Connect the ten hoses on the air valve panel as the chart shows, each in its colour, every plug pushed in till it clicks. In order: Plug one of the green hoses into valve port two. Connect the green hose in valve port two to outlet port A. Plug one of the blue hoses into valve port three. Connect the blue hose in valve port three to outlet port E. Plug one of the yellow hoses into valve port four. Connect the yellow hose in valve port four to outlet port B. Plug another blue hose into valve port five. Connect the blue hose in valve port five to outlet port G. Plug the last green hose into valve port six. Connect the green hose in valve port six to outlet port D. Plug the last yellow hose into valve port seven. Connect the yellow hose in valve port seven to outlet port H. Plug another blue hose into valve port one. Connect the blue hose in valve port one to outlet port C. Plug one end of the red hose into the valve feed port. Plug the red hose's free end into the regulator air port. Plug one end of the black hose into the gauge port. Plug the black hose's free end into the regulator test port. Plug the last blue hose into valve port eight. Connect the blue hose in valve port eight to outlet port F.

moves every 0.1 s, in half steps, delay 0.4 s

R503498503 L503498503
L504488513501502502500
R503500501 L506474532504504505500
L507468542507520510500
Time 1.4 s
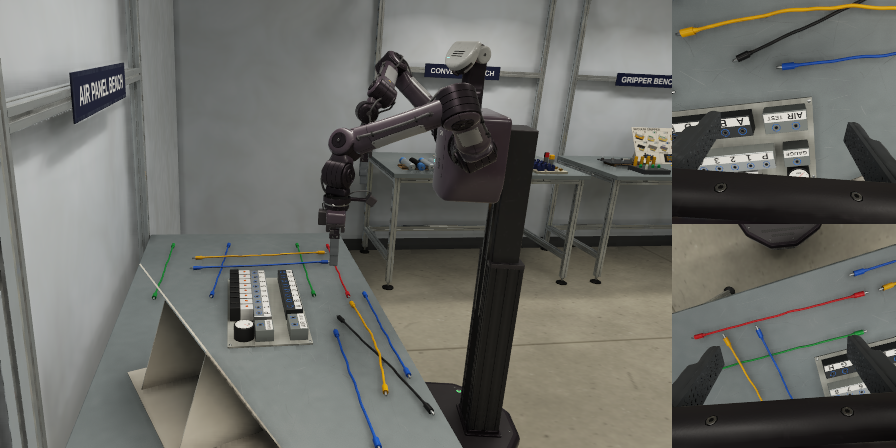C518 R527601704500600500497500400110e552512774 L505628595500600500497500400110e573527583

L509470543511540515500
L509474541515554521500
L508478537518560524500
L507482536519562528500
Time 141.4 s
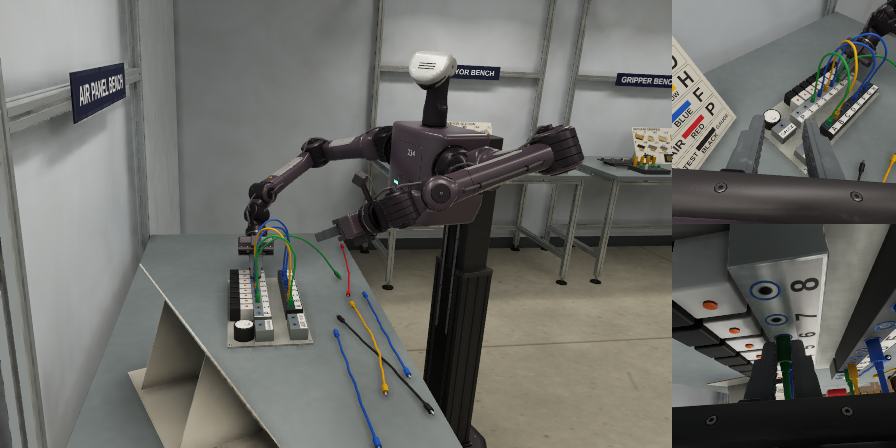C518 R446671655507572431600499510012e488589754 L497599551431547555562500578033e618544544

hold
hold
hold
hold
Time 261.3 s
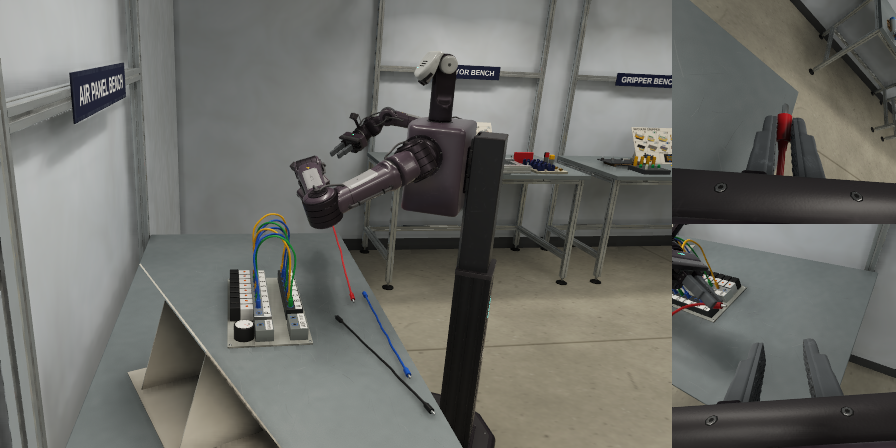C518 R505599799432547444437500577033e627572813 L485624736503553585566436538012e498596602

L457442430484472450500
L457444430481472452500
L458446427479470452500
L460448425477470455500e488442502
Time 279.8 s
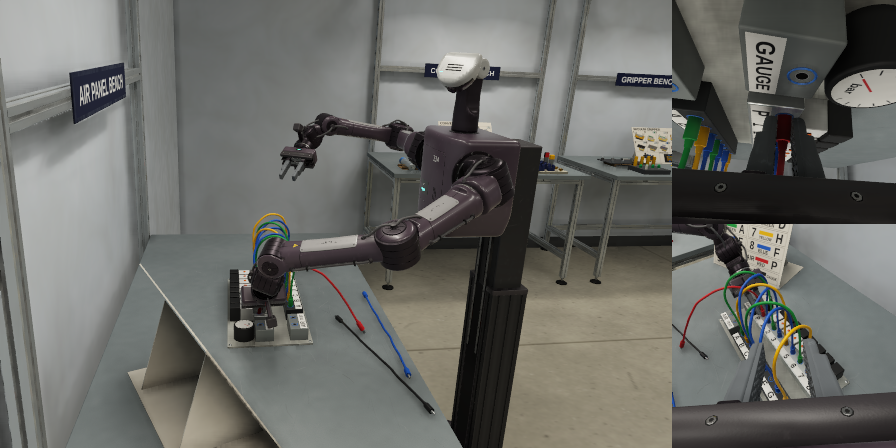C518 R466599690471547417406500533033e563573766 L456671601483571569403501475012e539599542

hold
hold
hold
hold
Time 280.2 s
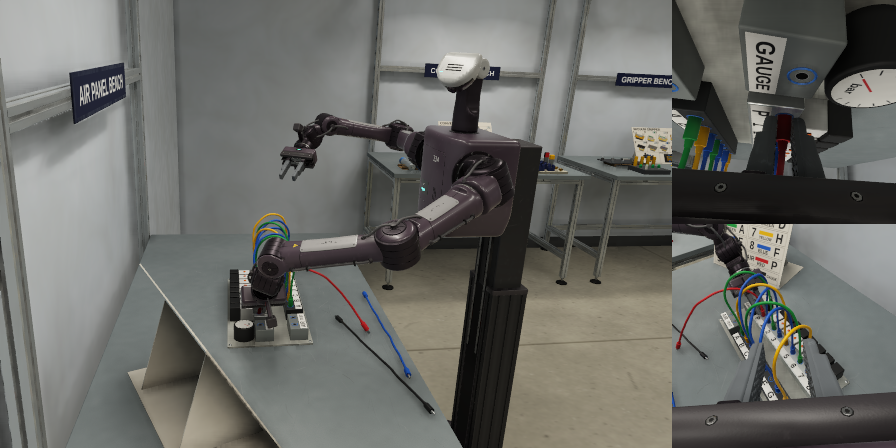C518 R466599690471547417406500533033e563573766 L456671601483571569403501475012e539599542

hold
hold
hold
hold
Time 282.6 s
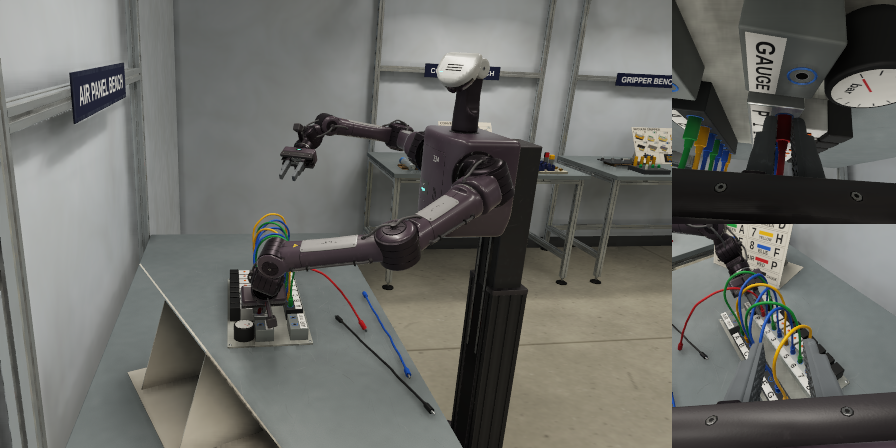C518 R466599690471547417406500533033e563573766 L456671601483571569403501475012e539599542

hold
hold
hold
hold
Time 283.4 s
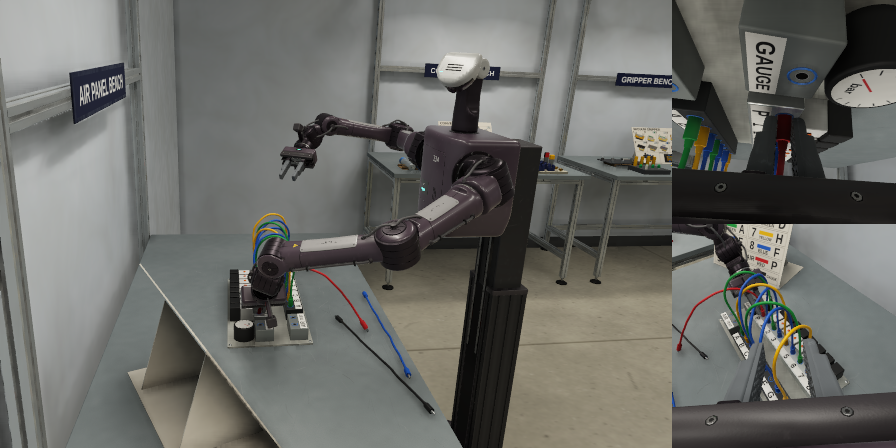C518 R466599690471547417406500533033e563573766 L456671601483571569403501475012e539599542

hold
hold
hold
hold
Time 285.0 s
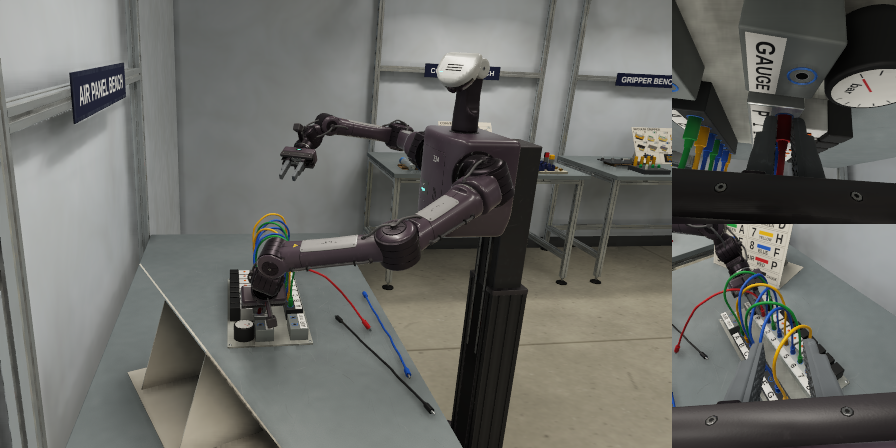C518 R466599690471547417406500533033e563573766 L456671601483571569403501475012e539599542

hold
hold
hold
hold
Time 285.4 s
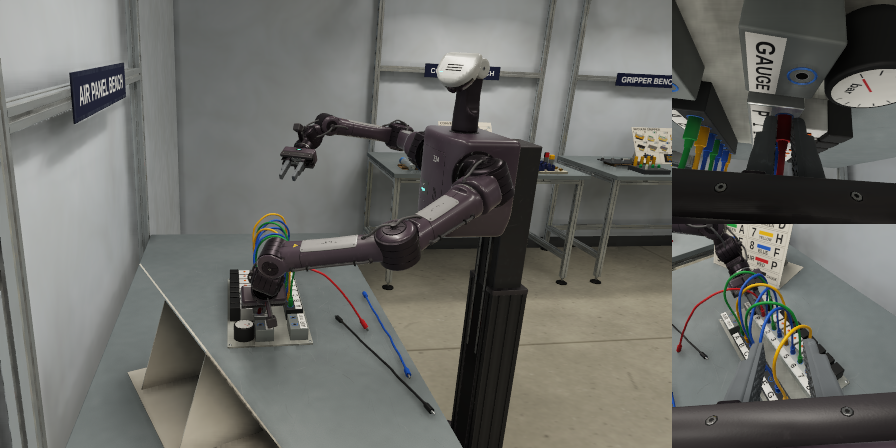C518 R466599690471547417406500533033e563573766 L456671601483571569403501475012e539599542

hold
hold
hold
hold
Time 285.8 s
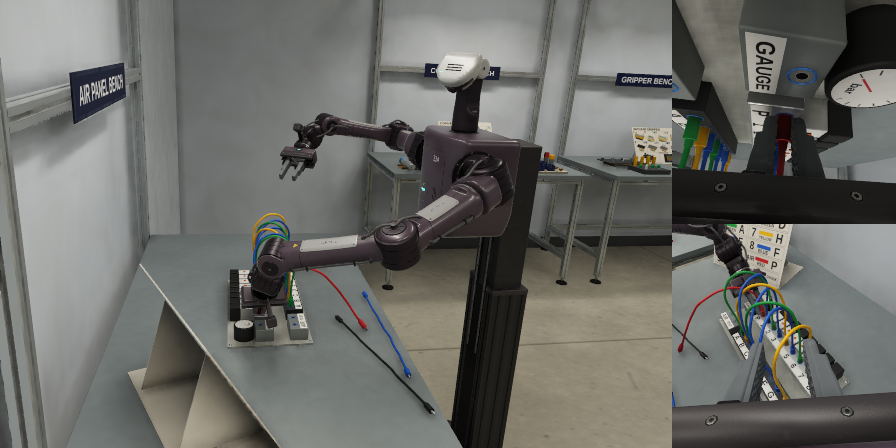C518 R466599690471547417406500533033e563573766 L456671601483571569403501475012e539599542

hold
hold
hold
hold
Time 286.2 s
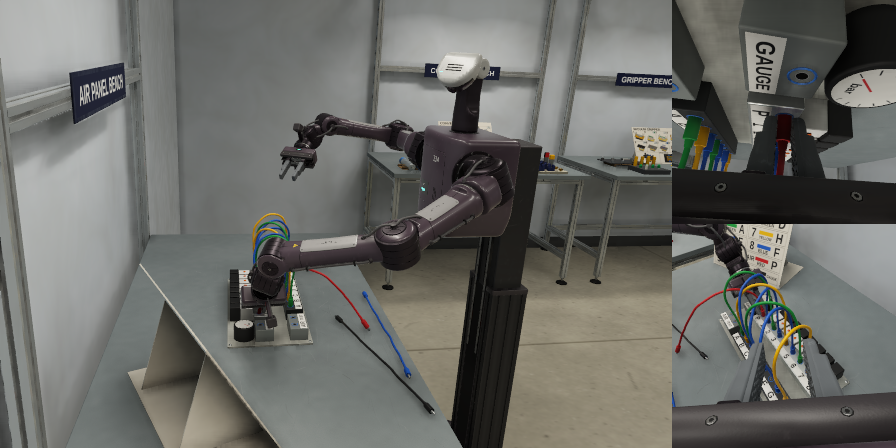C518 R466599690471547417406500533033e563573766 L456671601483571569403501475012e539599542

L503500497
L503496497499500498514
L504494499499500498512
hold
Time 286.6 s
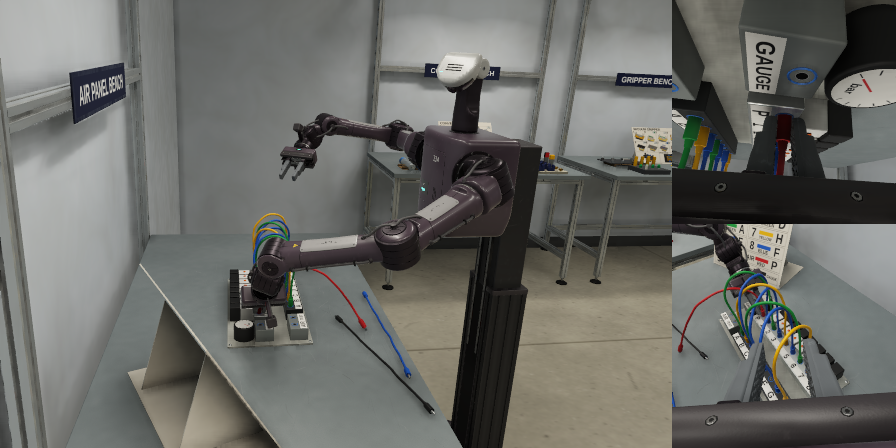C518 R466599690471547417406500533033e563573766 L456671601483571569403501475012e539599542

hold
L504494499501500502500
hold
L503498497
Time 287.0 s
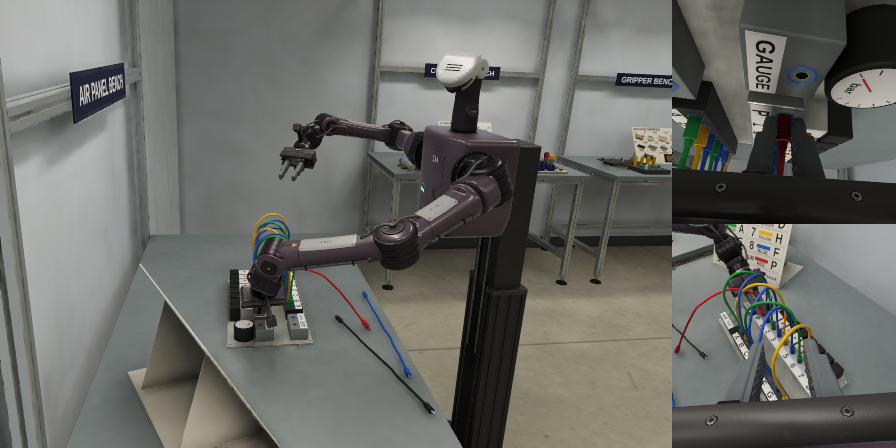C518 R466599690471547417406500533033e564573766 L456671601484571568403502475012e539599542

L505488488e500488494
L508476479
L512460465
L518448457
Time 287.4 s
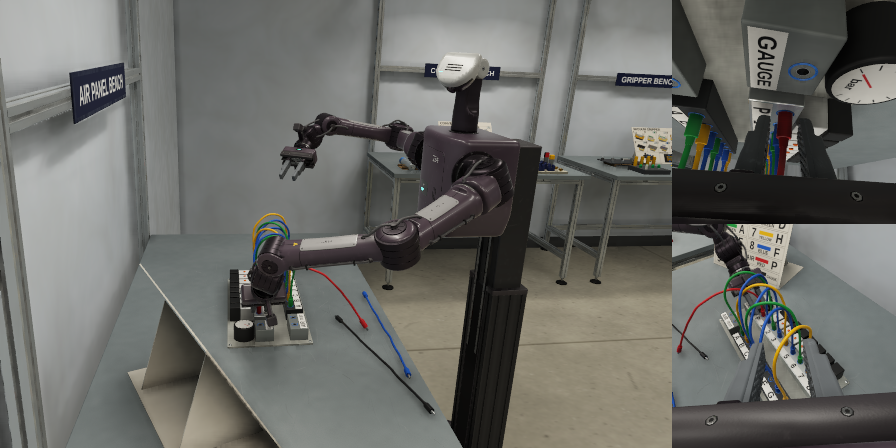C518 R466599690471547417406500533033e564573766 L456671601484571568403501475024e539599542

L530448457
L547456464501498497500
L575472470499486484500
L599484475495472472500
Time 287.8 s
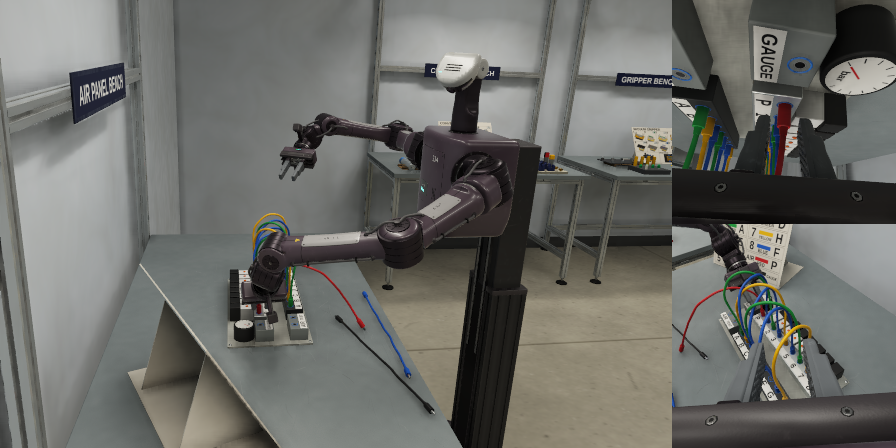C518 R466599690471547417406500533033e564573766 L457664595483571568403501475024e542595535

L610496478489464466500
L612504482484460463509
L612510488480456464500e561488466
L609510493479452467500e554482471
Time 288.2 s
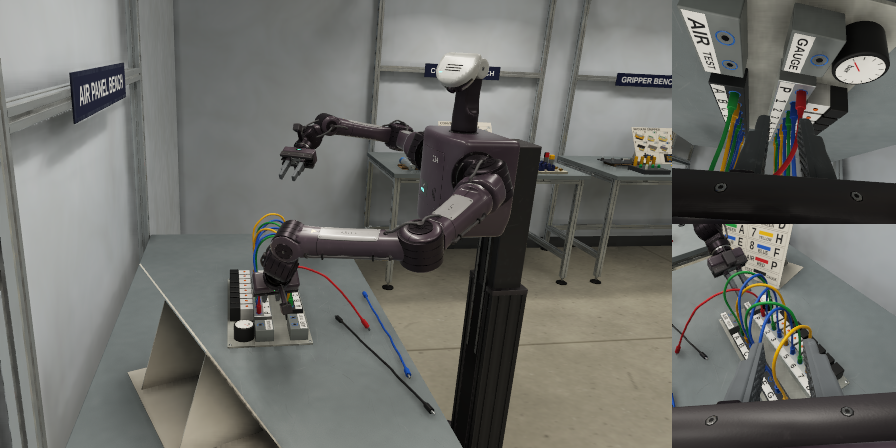C518 R466599690471547417406500533033e564573766 L470656588484573566406509467024e556595522

L609508499480450471500
L609508508479450473500
L607506519478448477500
L600504531479448481500e487502506
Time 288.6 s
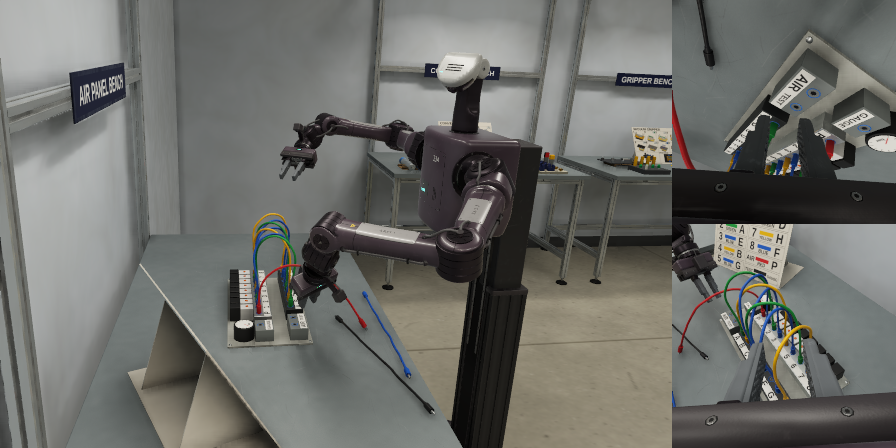C518 R466599690471547417406500533033e563572766 L494657584485585550427525437024e571592514

L584504541481454485500e454498514
L564506545484464490500e433496525
L540512535490480495500e443496524
L522518524e465496515
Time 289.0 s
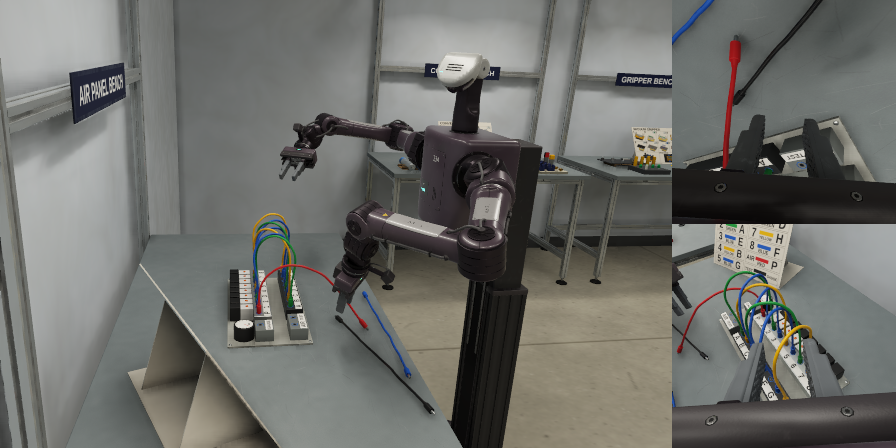C518 R466599690471547417406500533033e563573766 L518659587486594530463523410033e575591512

L512512511e484498509
L506504500500500500500
hold
hold
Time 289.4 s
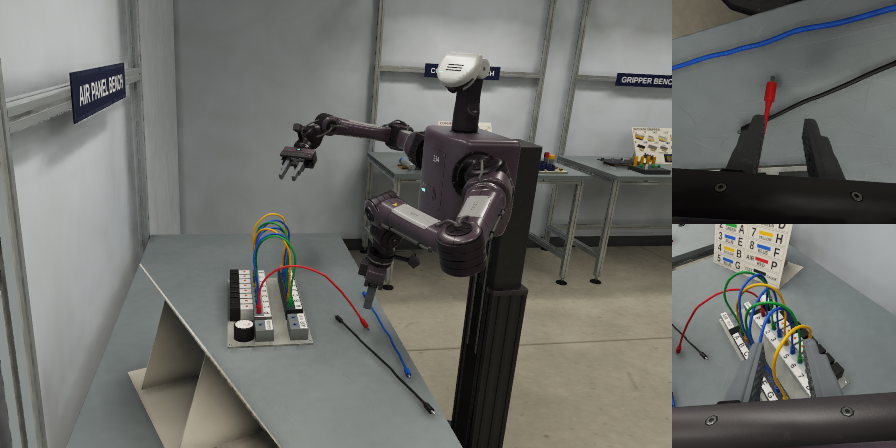C518 R466599690471547417406500533033e563572766 L530661596486598517484515402033e564590516

hold
hold
hold
L500500500
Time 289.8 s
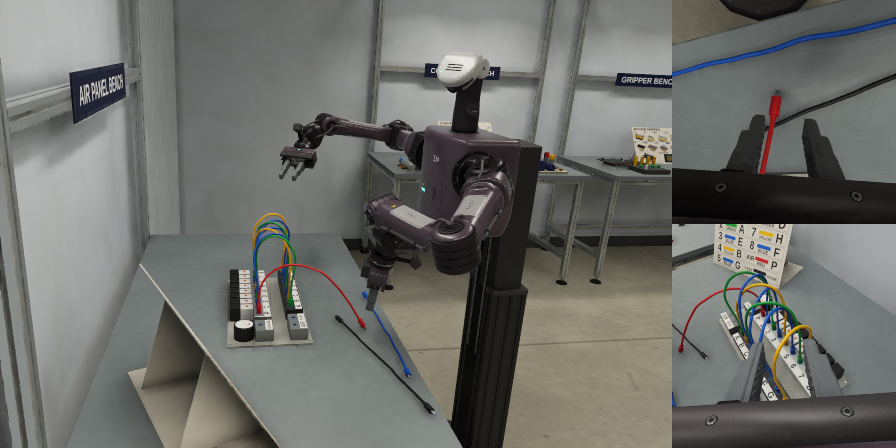C518 R466599690471547417406500533033e563572766 L531662597487598517485515402033e564591516

hold
hold
hold
hold
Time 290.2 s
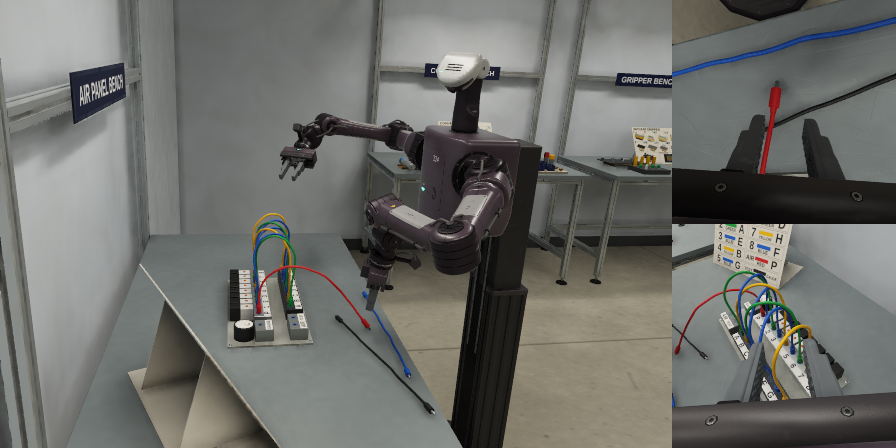C518 R466599690471547417406500533033e563572766 L531662597487598517484515402033e564591516

hold
hold
hold
hold
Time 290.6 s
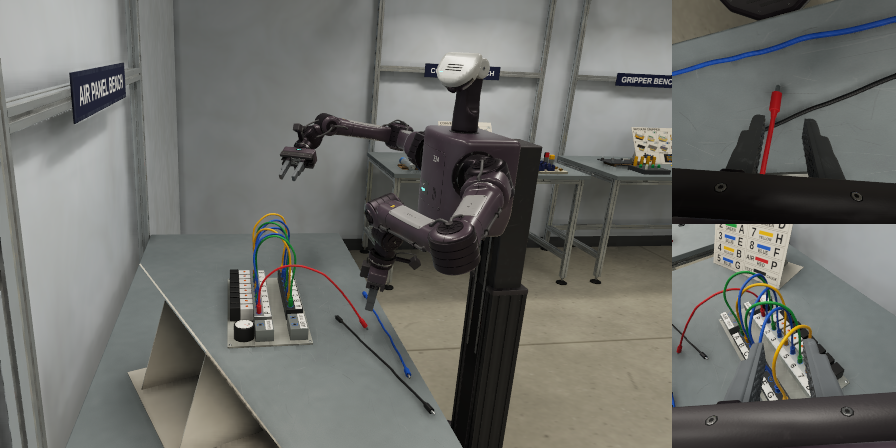C518 R466599690471547417406500533033e563572766 L530663597487598517484515402033e564591516

hold
hold
hold
hold
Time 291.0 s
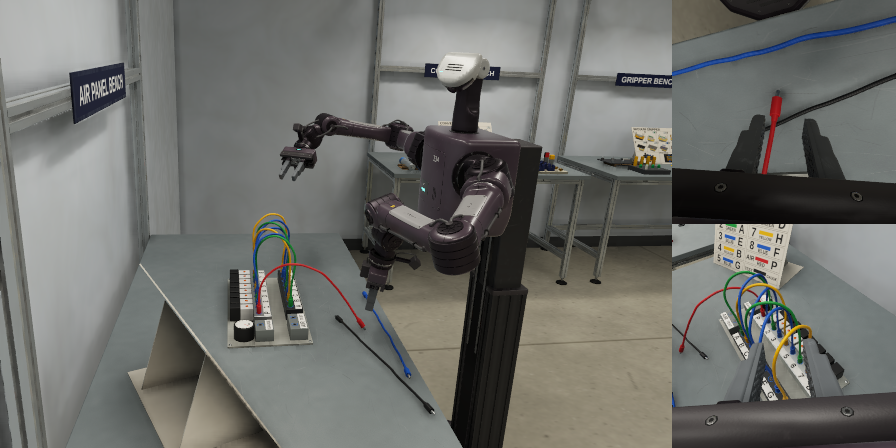C518 R466599690471547417406500533033e563572766 L530663597487598517484515402033e564591516

hold
hold
hold
hold
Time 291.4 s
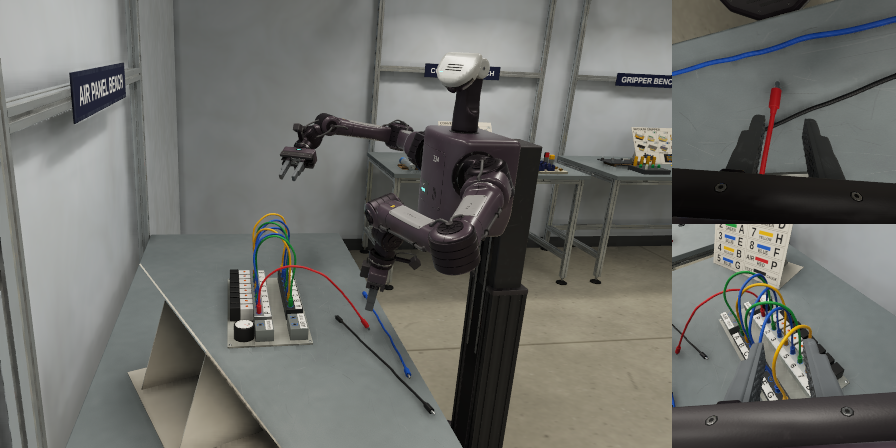C518 R466599690471547417406500533033e563572766 L530663597487598517484515402033e564591516

hold
hold
hold
hold
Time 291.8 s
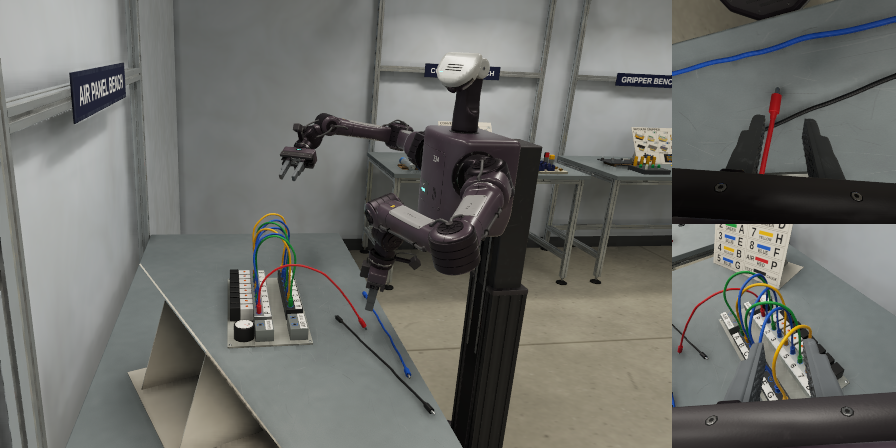C518 R466599690471547417406500533033e563572766 L530663597487598517484515402033e564591516

hold
hold
hold
hold
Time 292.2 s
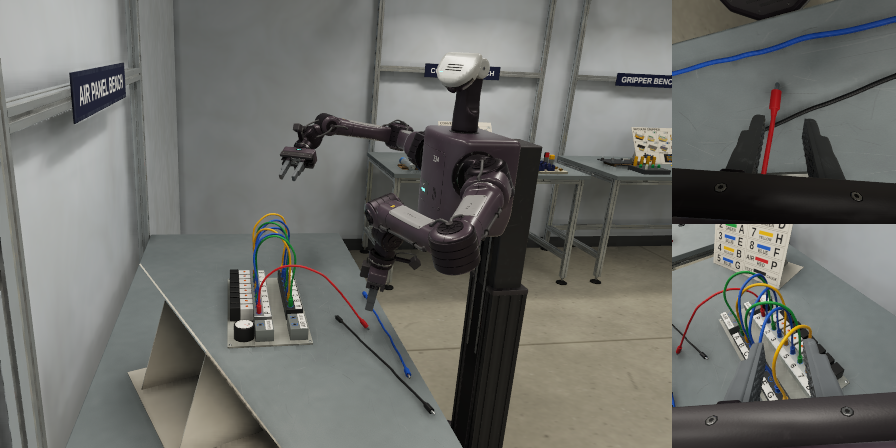C518 R466599690471547417406500533033e563572766 L530663597487598517484515402033e564591516

hold
hold
hold
hold
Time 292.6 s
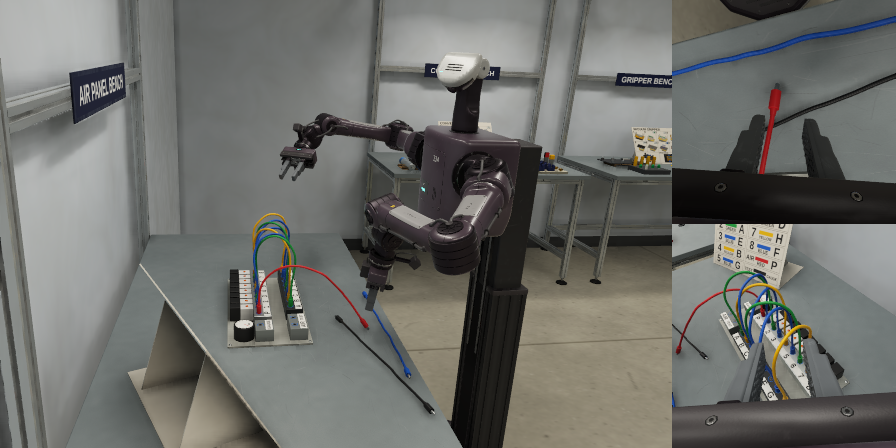C518 R466599690471547417406500533033e563572766 L530663597487598517484515402033e564591516

hold
hold
hold
hold
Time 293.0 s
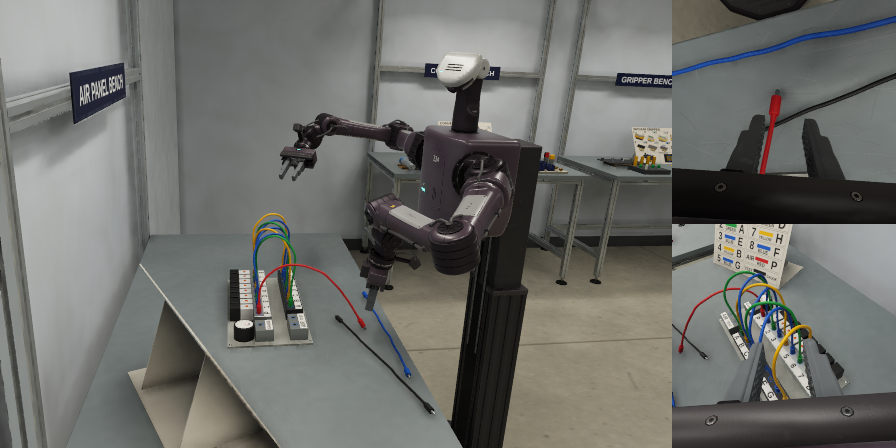C518 R466599690471547417406500533033e563572766 L530663597487598517484515402033e564591516

hold
hold
hold
hold
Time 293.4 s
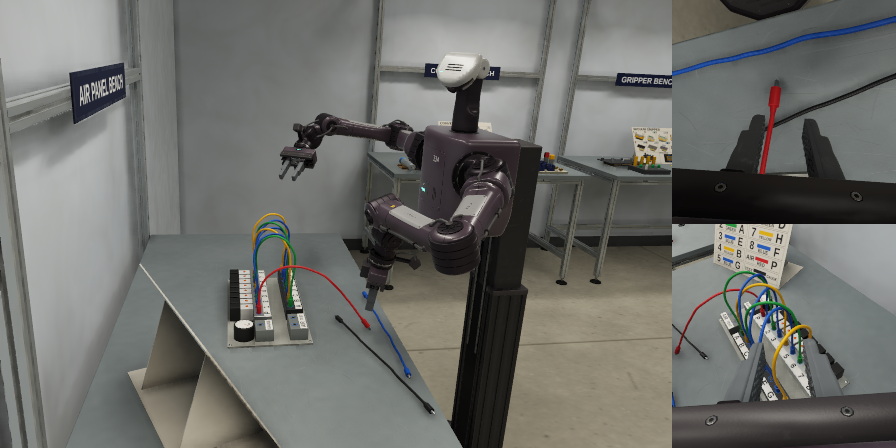C518 R466599690471547417406500533033e563572766 L530663597487598517484515402033e564591516

hold
hold
hold
hold
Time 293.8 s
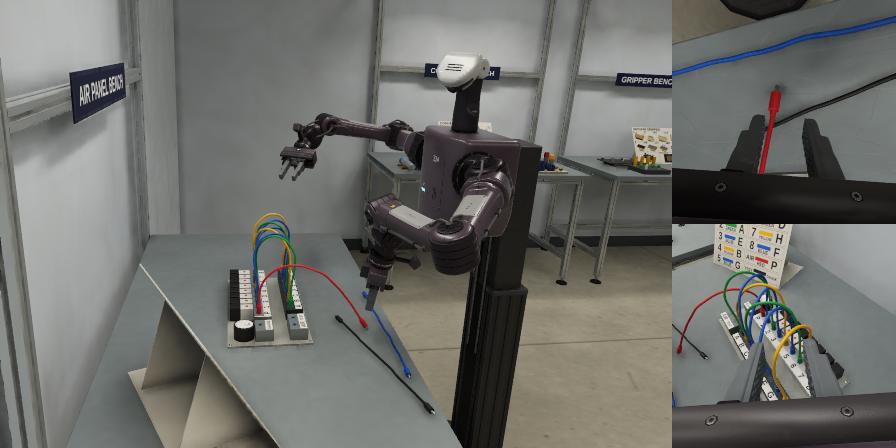C518 R466599690471547417406500533033e563572766 L530663597487598517484515402033e564591516

hold
hold
hold
L500516506501506496496e484496509
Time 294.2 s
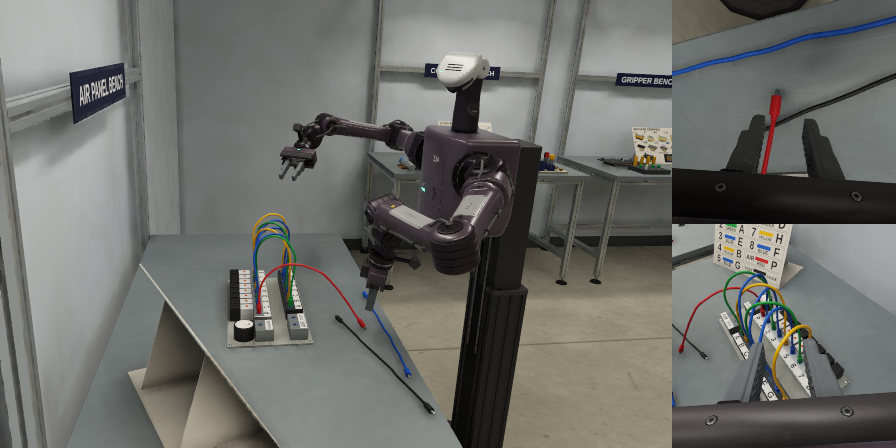C518 R466599690471547417406500533033e563572766 L530663597487598517484515402033e564591516

L496532514500512492500e471500515
L495540516500512492500e471508520
L497542518500510494500
L498538513501508496500
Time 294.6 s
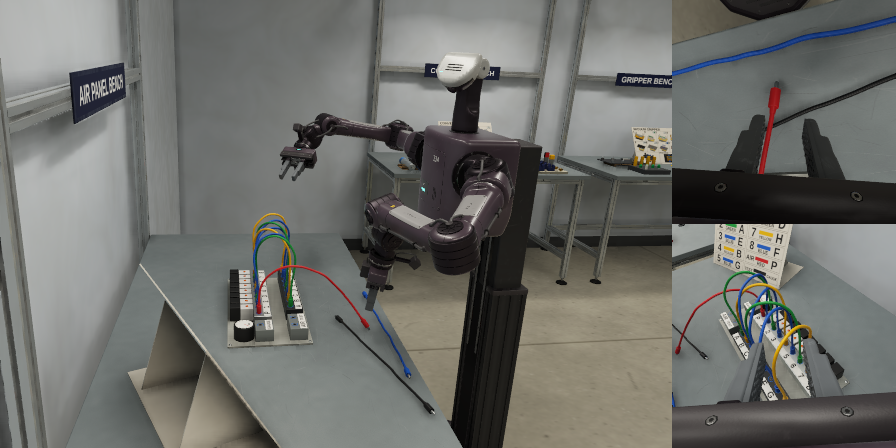C518 R466599690471547417406500533033e563572766 L530663597487598517484515402033e562590517

L500534508
L501528504
L501522504
L501516502
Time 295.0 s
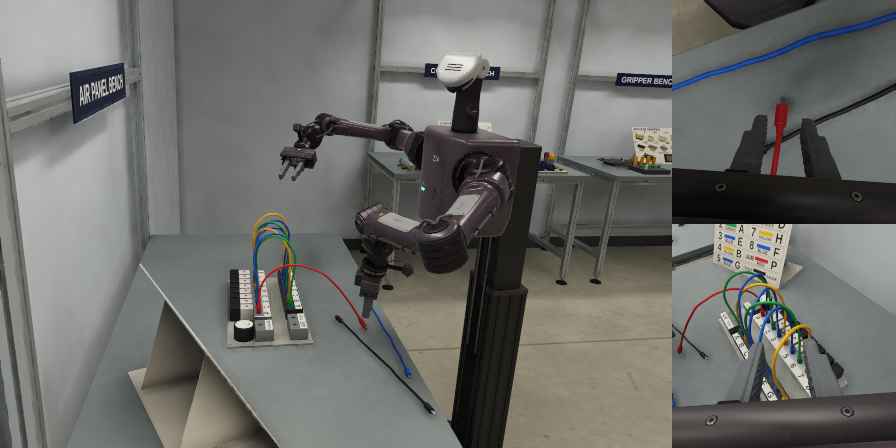C518 R466599690471547417406500533033e563572766 L529672601495598517476516404029e557593521

L502512499
L502508499
L502506499
hold
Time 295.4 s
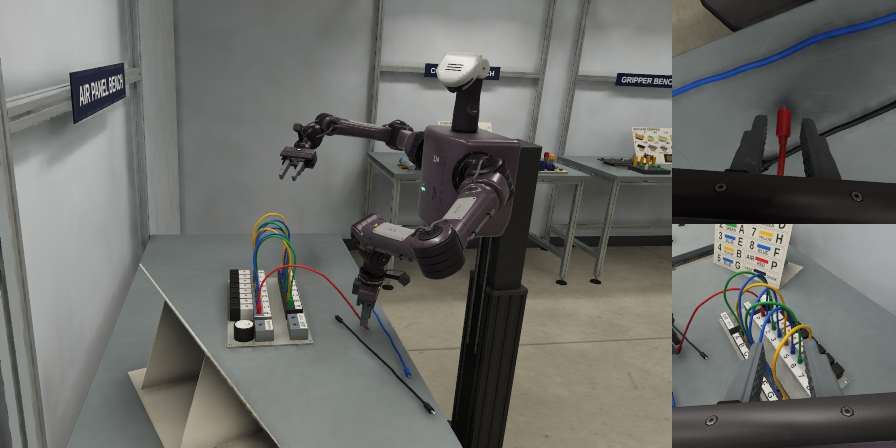C518 R466599690471547417406500533033e563572766 L529678603495598518476516404029e557596522

L502500499
L502498499500500500471
hold
hold
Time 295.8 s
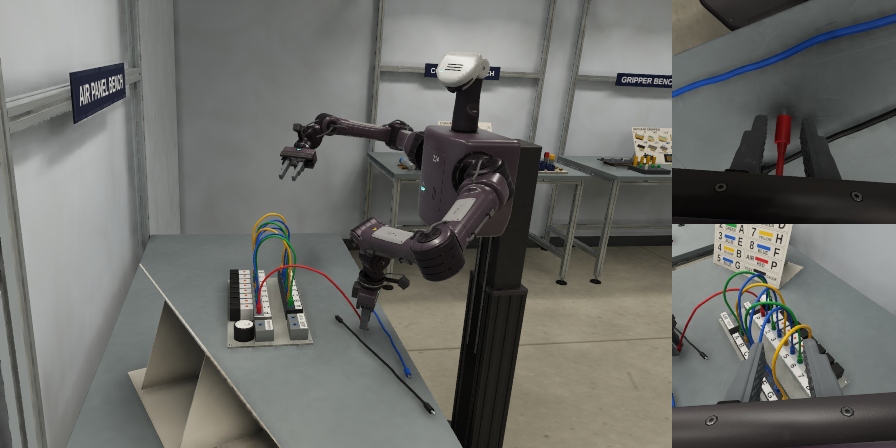C518 R466599690471547417406500533033e563572766 L529680603495598518476516404029e557597523

hold
hold
hold
hold
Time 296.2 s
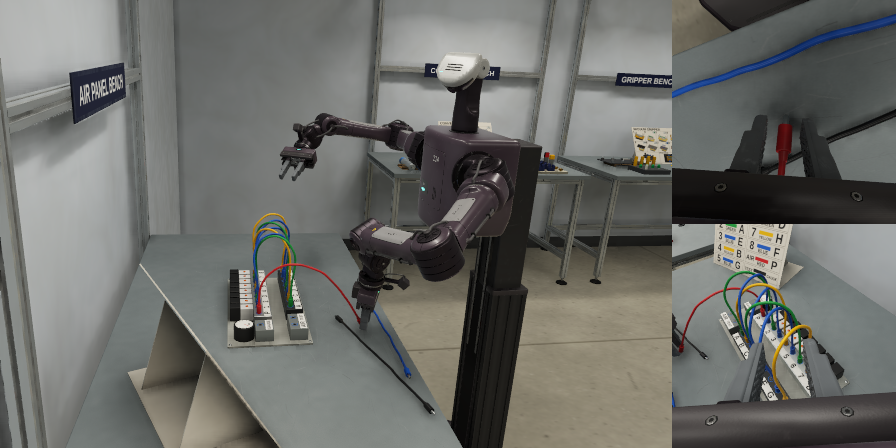C518 R466599690471547417406500533033e563572766 L529680603496598518476516404022e557597523

hold
L502500499500500500521
hold
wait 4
L503492497
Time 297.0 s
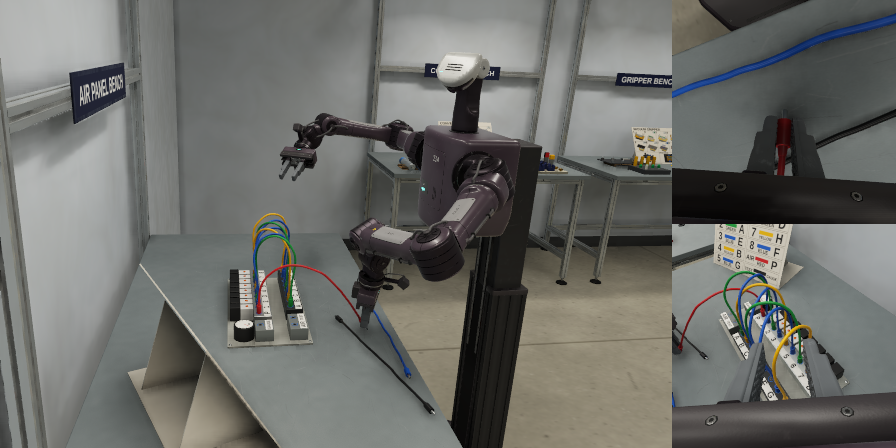C518 R466599690471547417406500533033e563572766 L528680603496598517476516404012e557597523

L505480494
L506468492
L507458489
L507452489e497468490
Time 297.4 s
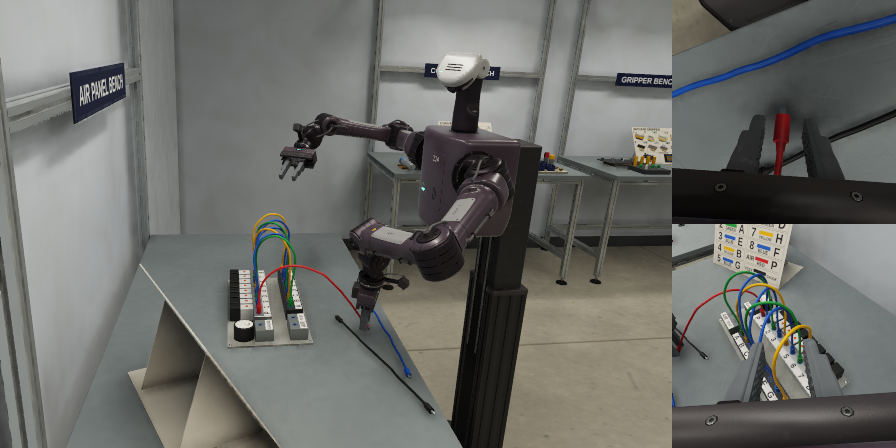C518 R466599690471547417406500533033e563572766 L529680603496598517476516404033e557597523

L507452489e494458489
L508460491e496460489
L506472494e494470495
L505484494e497482497
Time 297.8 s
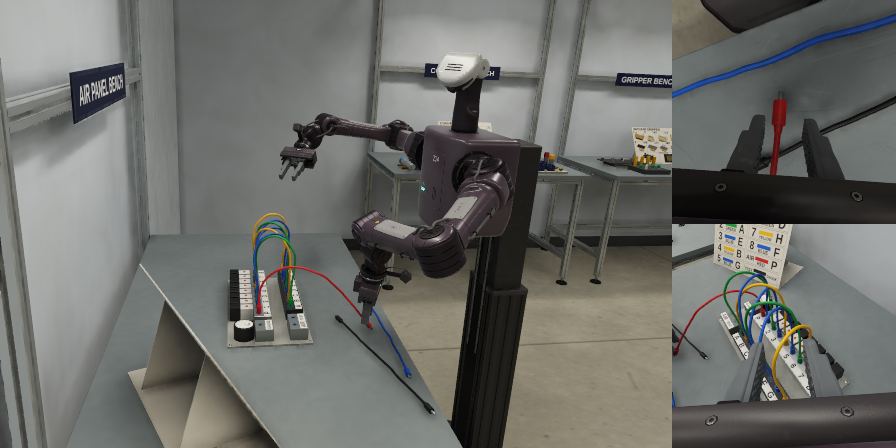C518 R466599690471547417406500533033e563572766 L529672601495598518476516404033e557592520

hold
hold
hold
L501514504501502497496
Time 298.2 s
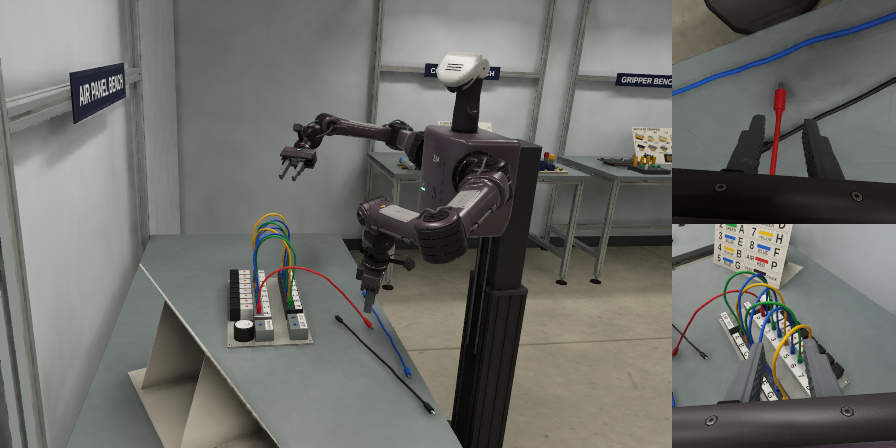C518 R466599690471547417406500533033e563573766 L530665600495598518476516404033e557585519

L501528510500502494500
L502538512500502492500
L501540510500502494500
L500536508
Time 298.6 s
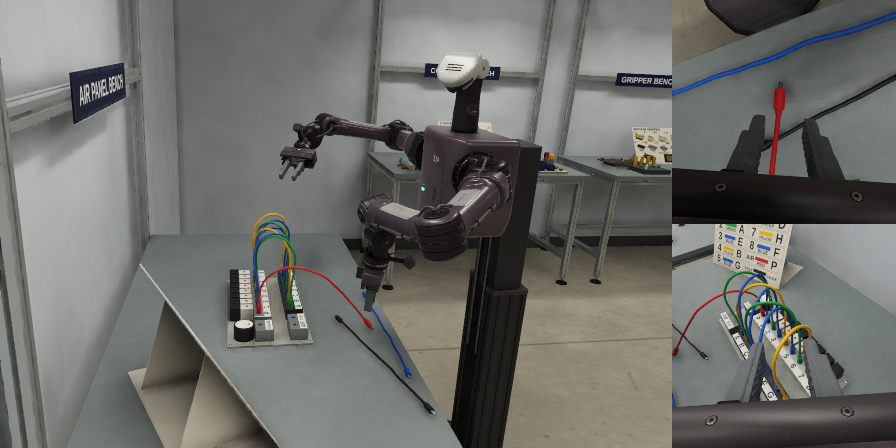C518 R466599690471547417406500533033e563573766 L530666600497598518475516404033e556586519

L504530505499500498500
L503524503
L503520503
L503516501
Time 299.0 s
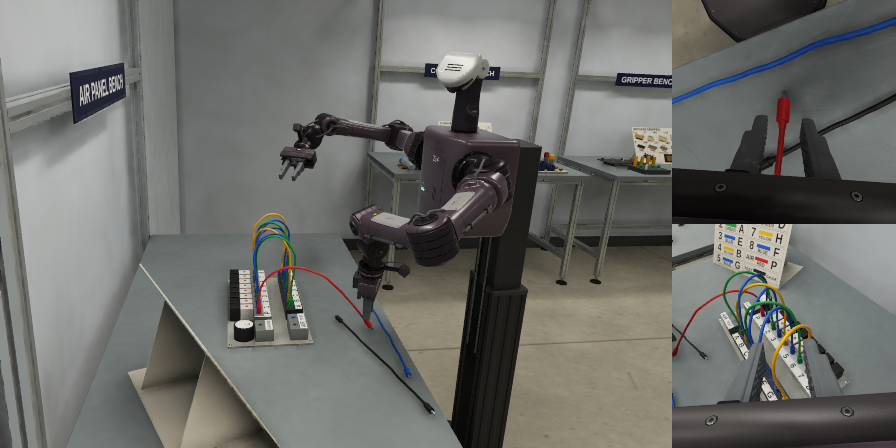C518 R466599690471547417406500533033e563573766 L530674603502598518475517405029e553590523

L503512501
L503508501
L502504499
hold
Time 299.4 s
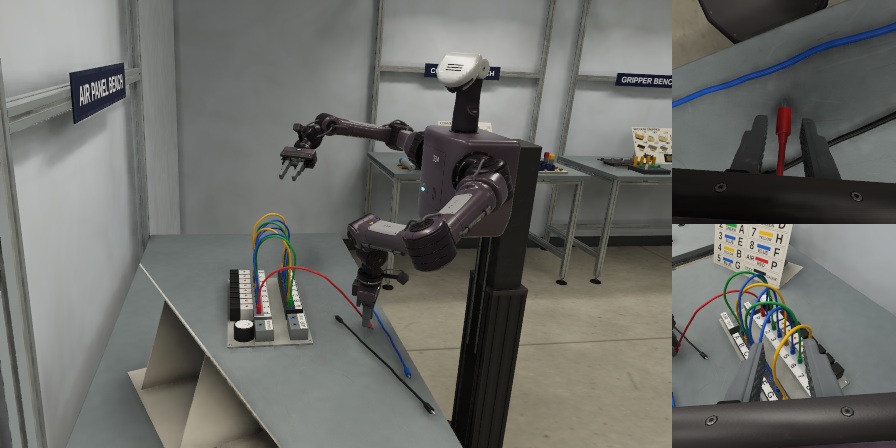C518 R466599690471547417406500533033e563573766 L530679603502598517475517405029e553593524

hold
L502500499500500500471
hold
hold
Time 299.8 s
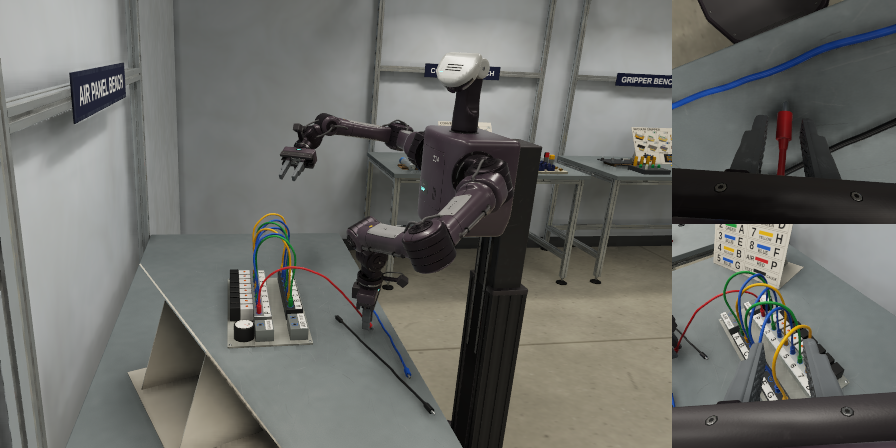C518 R466599690471547417406500533033e563573766 L530681604502598517475517405029e553594524

hold
hold
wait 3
L495482497
L484464495501500502500
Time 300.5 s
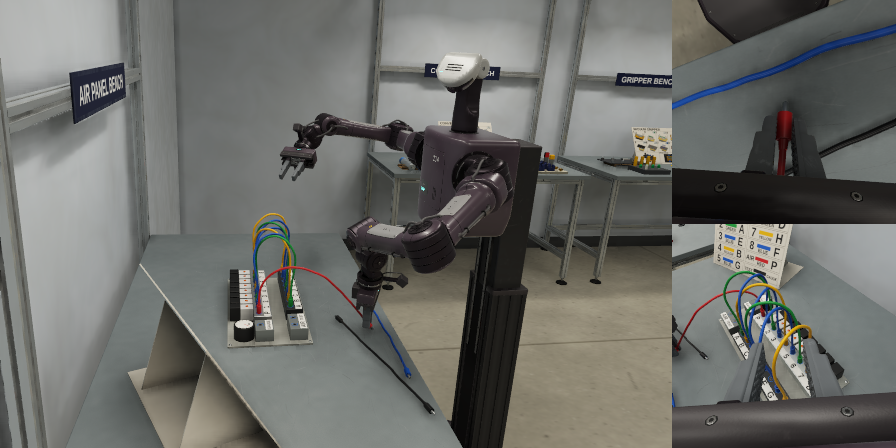C518 R466599690471547417406500533033e563573766 L530681604502598517475517405012e552594525

L461462489499494509500
L440468481497488516500e494476495
L423474474496480526500e500478494
L412476467492472536500
